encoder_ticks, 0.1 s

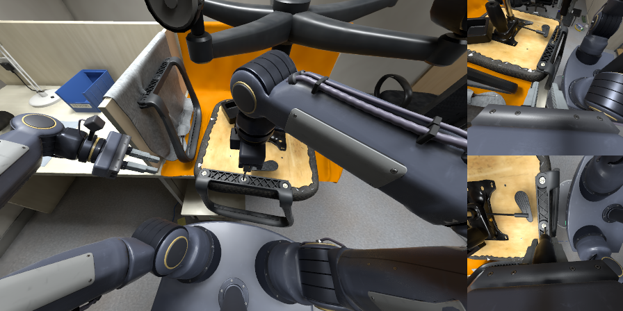R joints -93 13 -41 96 -8 86 140, 267 8 232, 10 3 -99, -99 -5 -10, 27. L joints -10 -26 -38 115 15 87 78, 243 276 190, 20 -74 -65, -97 -26 0, 26. Torso joints 317. Base. Head 9 54. Camera 42 12 571, 57 9 -81, 15 -99 0
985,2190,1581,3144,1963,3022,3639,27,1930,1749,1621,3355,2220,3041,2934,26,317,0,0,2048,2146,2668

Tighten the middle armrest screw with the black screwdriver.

983,2190,1582,3138,1959,3028,3641,0,1930,1749,1622,3355,2220,3042,2935,26,317,0,0,2048,2145,2668
